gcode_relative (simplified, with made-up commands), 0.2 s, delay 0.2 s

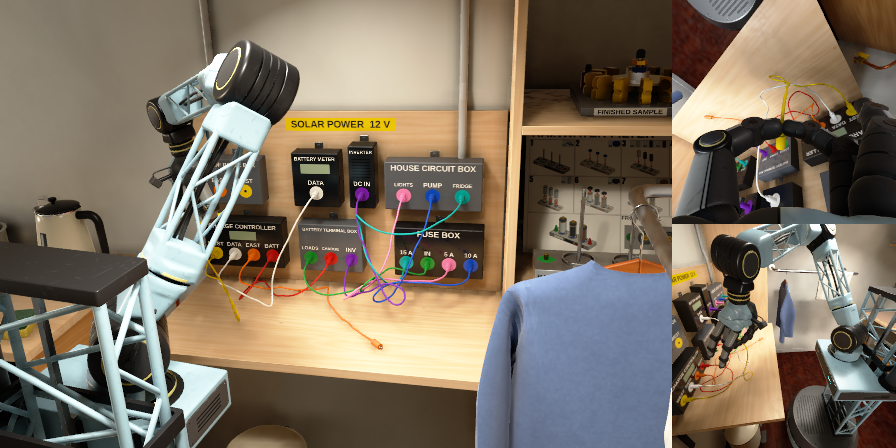R 559 135 290, 14 -14 -98, 59 81 -3, 0, tips 0 -13 159, 30 99 174, 0 7 161, -30 100 174. Base. Camera -755 -720 836, 87 34 -35, 35 -94 -5

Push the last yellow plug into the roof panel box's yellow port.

G91 G1 X29.7 Y-2.5 Z9.2 A-0.7 B0.1 C13.3 S0.0
M100 (thumb) 0.0 1.0 -1.0
M100 (index) 0.0 -1.4 0.3
M100 (middle) 0.0 -1.0 -1.0
M100 (ring) 0.0 -1.5 0.5
